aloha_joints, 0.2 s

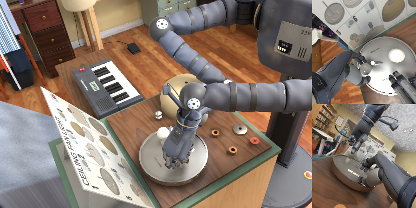R joints 89 34 -125 126 -7 -97 125, 543 -131 60, 68 -2 -73, 72 -15 67, 18, tips 15 30 123, 23 64 125, 6 64 125, -10 40 66, -21 39 60. L joints 91 -5 -91 48 79 -78 45, 631 -77 92, -32 5 -94, -93 14 33, 46, tips 14 -17 125, 24 -78 126, 6 -78 126, -10 -42 57, -22 -41 52. Torso joints 658. Camera 1018 266 778, -49 -55 -67, -68 73 -9
[1.597, -0.084, -1.581, 0.837, 1.379, -1.359, 0.790, 0.48, 0.014, -0.017, 0.125, 0.024, -0.078, 0.126, 0.006, -0.078, 0.126, -0.010, -0.042, 0.057, -0.022, -0.041, 0.052, 1.556, 0.596, -2.183, 2.194, -0.129, -1.696, 2.178, 0.19, 0.015, 0.030, 0.123, 0.023, 0.064, 0.125, 0.006, 0.064, 0.125, -0.010, 0.040, 0.066, -0.021, 0.039, 0.060, 0.658]

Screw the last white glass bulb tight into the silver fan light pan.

[1.612, -0.132, -1.621, 0.797, 1.342, -1.467, 1.271, 0.50, 0.015, -0.016, 0.125, 0.024, -0.078, 0.126, 0.007, -0.078, 0.126, -0.010, -0.040, 0.062, -0.022, -0.041, 0.055, 1.545, 0.592, -2.191, 2.178, -0.130, -1.685, 2.181, 0.43, 0.012, 0.008, 0.125, 0.024, 0.064, 0.126, 0.006, 0.064, 0.126, -0.010, 0.041, 0.066, -0.021, 0.039, 0.060, 0.658]
